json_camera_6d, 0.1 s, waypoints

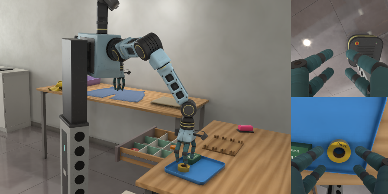R 170 261 1297, -4 98 22, -50 17 -85, 51, tips 19 -34 131, 19 33 130, -19 33 131, -19 -33 131. L -193 -62 2171, -4 98 21, 50 21 -84, 20, tips 19 18 131, 19 -18 131, -19 -18 131, -19 18 131. Base. Camera 1411, 5 -98 -22
{"right": {"position": [0.170, 0.261, 1.297], "rotation": [0.867, 0.143, -0.477, -0.496, 0.168, -0.852], "gripper": 0.051, "thumb": [0.019, -0.034, 0.131], "index": [0.019, 0.033, 0.130], "middle": [-0.019, 0.033, 0.131], "ring": [-0.019, -0.033, 0.131]}, "left": {"position": [-0.193, -0.062, 2.171], "rotation": [0.866, -0.069, 0.496, 0.499, 0.207, -0.842], "gripper": 0.020, "thumb": [0.019, 0.018, 0.131], "index": [0.019, -0.018, 0.131], "middle": [-0.019, -0.018, 0.131], "ring": [-0.019, 0.018, 0.131]}, "base": [0.000, 0.000, 0.000]}

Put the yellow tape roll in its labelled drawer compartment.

{"right": {"position": [0.167, 0.297, 1.306], "rotation": [0.868, 0.149, -0.473, -0.494, 0.164, -0.854], "gripper": 0.054, "thumb": [0.019, -0.035, 0.131], "index": [0.019, 0.035, 0.130], "middle": [-0.019, 0.035, 0.131], "ring": [-0.019, -0.035, 0.131]}, "left": {"position": [-0.193, -0.062, 2.172], "rotation": [0.866, -0.069, 0.496, 0.499, 0.207, -0.842], "gripper": 0.021, "thumb": [0.019, 0.018, 0.131], "index": [0.019, -0.018, 0.131], "middle": [-0.019, -0.018, 0.131], "ring": [-0.019, 0.018, 0.131]}, "base": [0.000, 0.000, 0.000]}
